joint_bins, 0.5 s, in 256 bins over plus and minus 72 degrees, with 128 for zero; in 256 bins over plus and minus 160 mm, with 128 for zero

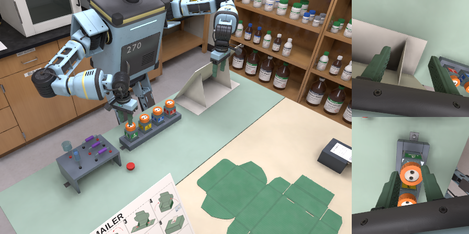R joints 75 69 -64 120 81 -93 118, 386 -340 161, 0 1 -100, -94 -35 0, 34. L joints 120 32 -104 92 -76 84 -115, 502 159 262, 0 0 -100, 12 -99 0, 62. Torso joints 492. Base. Camera 1244 -887 1044, -53 54 -65, 70 71 2

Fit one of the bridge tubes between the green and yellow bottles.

127 148 130 104 136 135 114 79 128 128 128 128 128 128 128 145 128 128 128 128
